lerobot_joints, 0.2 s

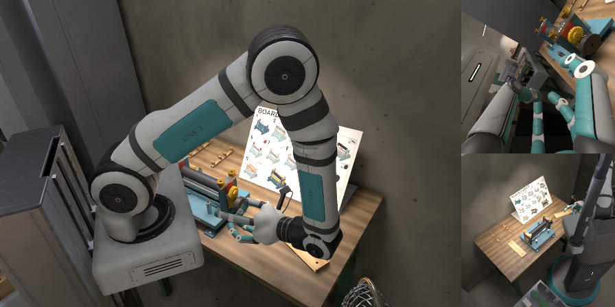R joints 18 50 123 36 80 28, 287 81 205, -55 79 -26, -19 -42 -89, 23, tips 0 -3 134, 65 -22 148, 16 22 149, -16 22 149, -65 -21 148. Torso joints 803. Base. Camera 139 -543 841, 19 81 -56, 95 -29 -9
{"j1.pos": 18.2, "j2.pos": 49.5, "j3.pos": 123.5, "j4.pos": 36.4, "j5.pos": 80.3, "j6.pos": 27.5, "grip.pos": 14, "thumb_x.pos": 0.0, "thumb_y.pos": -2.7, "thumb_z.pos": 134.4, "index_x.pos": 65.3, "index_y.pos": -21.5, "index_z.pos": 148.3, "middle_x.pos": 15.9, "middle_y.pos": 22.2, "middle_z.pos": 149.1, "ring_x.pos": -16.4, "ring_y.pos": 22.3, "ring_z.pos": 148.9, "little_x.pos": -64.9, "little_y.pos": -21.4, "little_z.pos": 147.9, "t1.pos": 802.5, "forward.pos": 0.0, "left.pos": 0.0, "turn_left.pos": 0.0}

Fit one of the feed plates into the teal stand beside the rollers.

{"j1.pos": 18.2, "j2.pos": 49.5, "j3.pos": 123.5, "j4.pos": 36.4, "j5.pos": 80.3, "j6.pos": 27.5, "grip.pos": 10, "thumb_x.pos": 0.0, "thumb_y.pos": 10.3, "thumb_z.pos": 125.4, "index_x.pos": 74.2, "index_y.pos": -24.5, "index_z.pos": 147.3, "middle_x.pos": 10.9, "middle_y.pos": 15.2, "middle_z.pos": 147.1, "ring_x.pos": -10.4, "ring_y.pos": 14.3, "ring_z.pos": 146.9, "little_x.pos": -72.2, "little_y.pos": -23.7, "little_z.pos": 147.3, "t1.pos": 802.5, "forward.pos": 0.0, "left.pos": 0.0, "turn_left.pos": 0.0}
